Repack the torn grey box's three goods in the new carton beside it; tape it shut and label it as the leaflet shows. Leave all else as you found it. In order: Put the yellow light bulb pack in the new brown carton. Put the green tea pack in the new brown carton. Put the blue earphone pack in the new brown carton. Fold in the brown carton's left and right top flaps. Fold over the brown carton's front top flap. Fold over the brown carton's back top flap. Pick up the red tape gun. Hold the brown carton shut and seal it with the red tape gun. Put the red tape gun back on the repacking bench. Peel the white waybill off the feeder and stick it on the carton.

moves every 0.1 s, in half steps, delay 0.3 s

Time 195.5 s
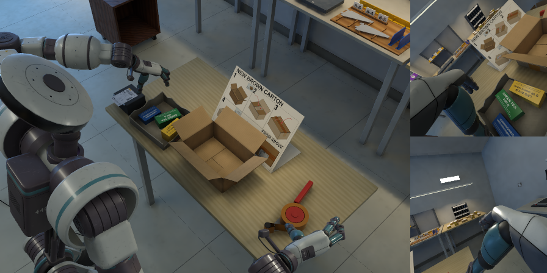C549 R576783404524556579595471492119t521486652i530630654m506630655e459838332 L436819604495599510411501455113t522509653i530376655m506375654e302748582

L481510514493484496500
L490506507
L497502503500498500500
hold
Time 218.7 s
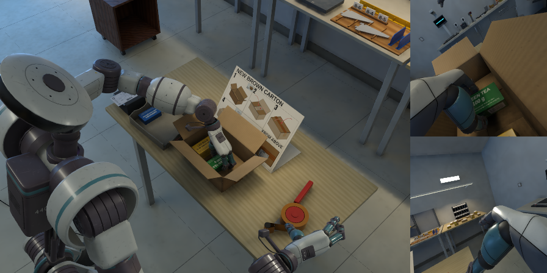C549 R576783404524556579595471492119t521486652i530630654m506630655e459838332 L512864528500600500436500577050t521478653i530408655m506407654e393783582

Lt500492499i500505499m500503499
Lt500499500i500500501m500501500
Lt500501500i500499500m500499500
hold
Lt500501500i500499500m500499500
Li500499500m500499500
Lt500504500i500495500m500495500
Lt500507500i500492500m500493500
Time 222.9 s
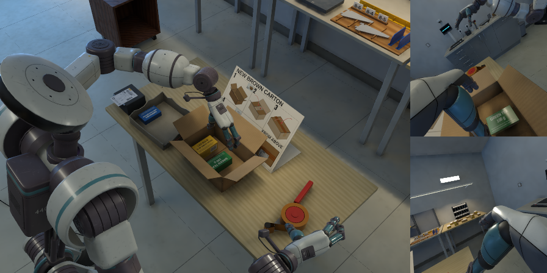C549 R576783404524556579595471492119t521486652i530630654m506630655e459838332 L512821528500600500436500577119t521514652i530373654m506370654e392763588

L456500542500478500500t500491502i499508502m500502500
L438498560500470500500t500499500i500502500m500502500e411484522
L426498567500466500500t500499500i500501500m500502500e396480522
L426498569500464500500t500503499i500497499m500503500e392482517
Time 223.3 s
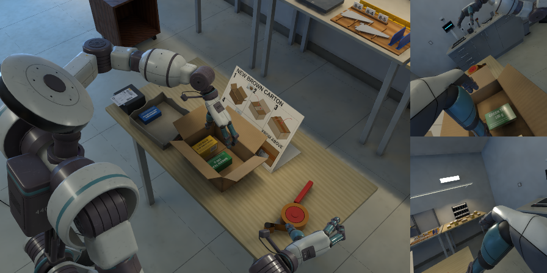C549 R577783404524556579595471492119t521486652i530630654m506630655e459838332 L507821533500600500429500571113t521508654i530376655m506372654e384762590

L428504567498464501500e397488511
L432500566500462500500i500499500m500501500e402484506
L434502561501462502500
L436498560501464502500
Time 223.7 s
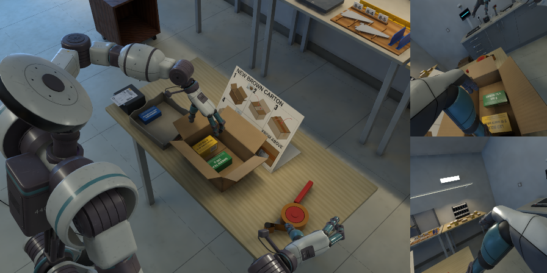C549 R576783404524556580595471492119t521486652i530630654m506630655e458838332 L493821546500600500415500552112t521508653i530376655m506375654e367759593

L438500558500464500500
L441500555500464500500
L441500555501464502500
L441500555502464501500e430484487
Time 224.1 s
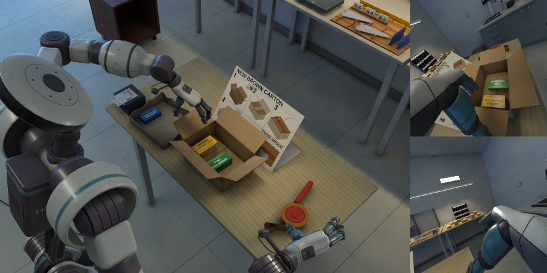C549 R576783404524556580595471492119t521486652i530630654m506630655e459838332 L479821559500600500404500527113t521509653i530375655m506375654e346756594

L441504555502462499500e431484485
L441508557500462500500e435488483
L438520558501464502500
L436528560501464502500
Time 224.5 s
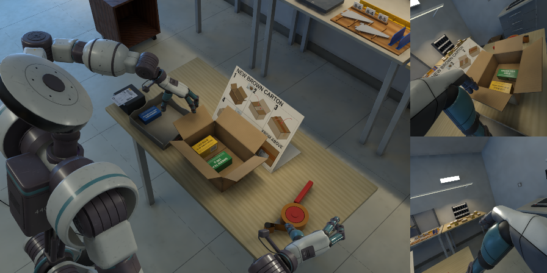C549 R576783404524556580595471492119t521486652i530630654m506630655e458838332 L466821571500600500400500499113t521509653i530375655m506375654e329754591

L434540561500464500500
L434552561502464499500
L434562559502466501500
L438568558502470501500
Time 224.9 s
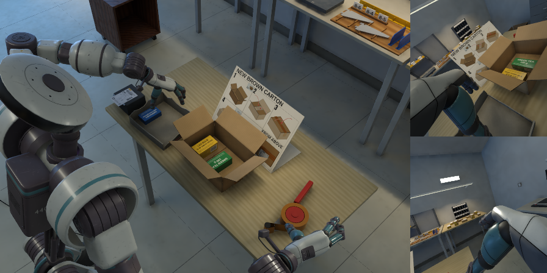C549 R576783404524556579595471492119t521486652i530630654m506630655e458838332 L450827585500600499405500468113t521509653i530375655m506375654e312752586

L441570555501472502500
L444568552500472500500
L452558543502476499500
L464542533502482499500
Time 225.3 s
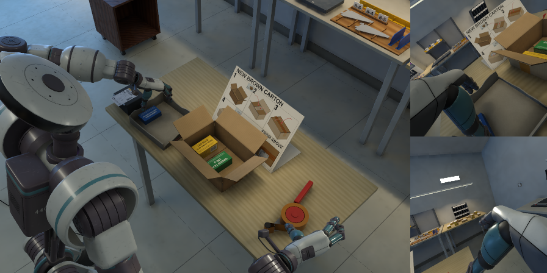C549 R576783404524556579595471492119t521486652i530630654m506630655e458838332 L437841598500600499416500446113t521509653i530375655m506375654e304754582

L479524521502490501500
hold
hold
L500500500500500500500
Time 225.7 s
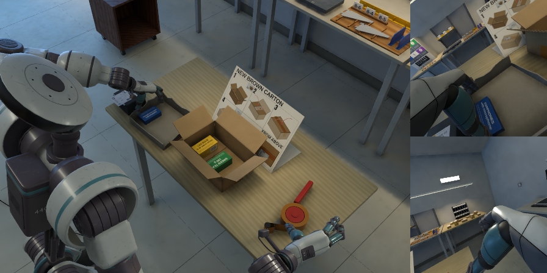C549 R576783404524556579595471492119t521486652i530630654m506630655e458838332 L429850605501600500424500435113t521509653i530375655m506375654e301754580

L500500500
L498512501
L501532504500498500500e512504507
L500548506500496500500
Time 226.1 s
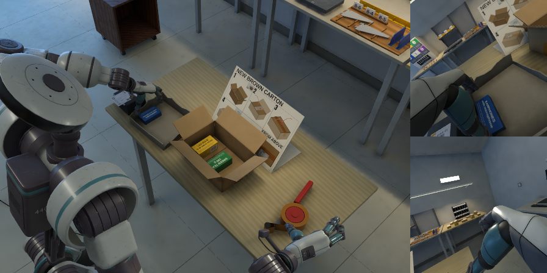C549 R577783404524556579595471492119t521486652i530630654m506630655e458838332 L429851605500600500424500435113t521509653i530375655m506375654e301755580

L501552504
L500552500
L500544500
L498530501
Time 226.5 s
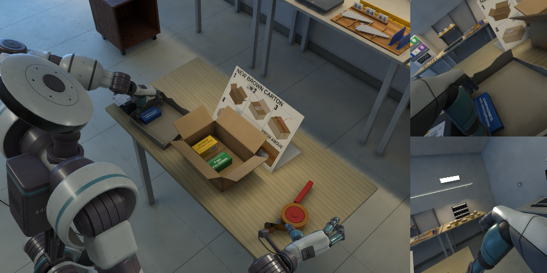C549 R577783404524556579595471492119t521486652i530630654m506630655e459838332 L429858606500600500425500433113t521509653i530375655m506375654e303756581

hold
hold
hold
hold
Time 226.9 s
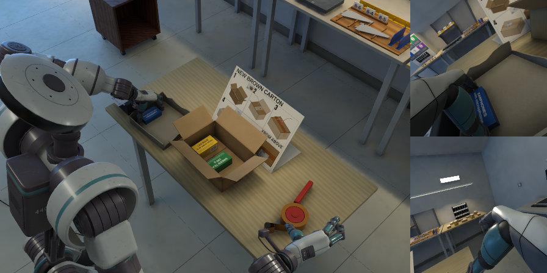C549 R576783404524556579595471492119t521486652i530630654m506630655e459838332 L429866606501600500425501433113t521509653i530375655m506375654e306759582

Lt500495501i500503500m500504501
Lt500491501i500507500m500508501
Lt500488500i500509499m500511500
Lt500489500i500510500m500512500
Lt500493500i500505500m500512500
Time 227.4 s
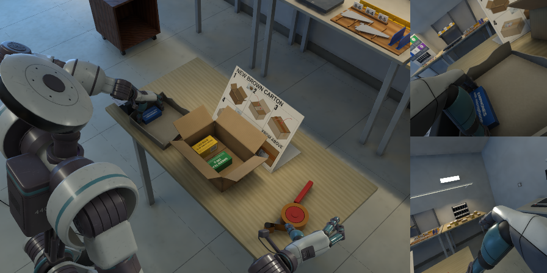C549 R576783404524556579595471492119t521486652i530630654m506630655e459838332 L429866606501600501425501433112t521508653i530376655m506375654e306759582

Lt500499500i500502500m500501500
Lt500492501i500505501m500502501
Lt500486501i500509501m500503501
Lt501481501i500512501m500505501
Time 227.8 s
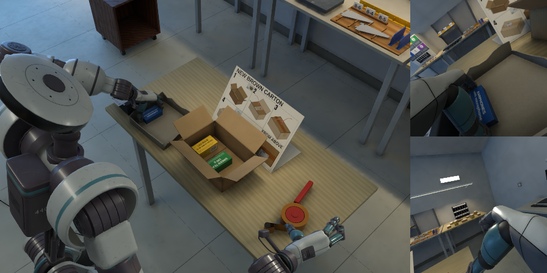C549 R576783404524556579595471492119t521486652i530630654m506630655e459838332 L429866606501600501425501433096t521500653i530384654m506383654e306759582

Lm500506500
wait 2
L499484498
L499458498
L502426499
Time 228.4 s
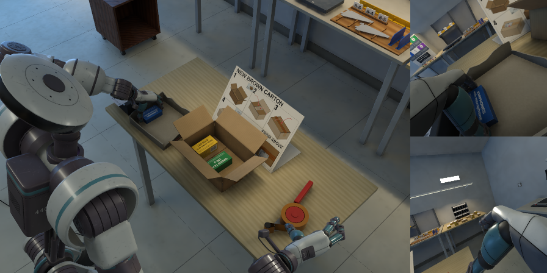C549 R576783404524556579595471492119t521486652i530630654m506630655e459838332 L429866606501600501425501433094t521498653i530385654m506383654e306759582

L508408498
L531408493
L555418488
L575428487e550498523
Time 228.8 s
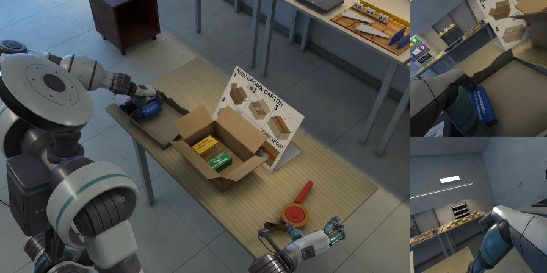C549 R576783405524556579595471492119t521486652i530630654m506630655e459838332 L429855606500600501425501433093t521498653i530385654m506384654e303756581

L587434483e562500528
L589438483e569504528
L586442479e574506526
L589438476
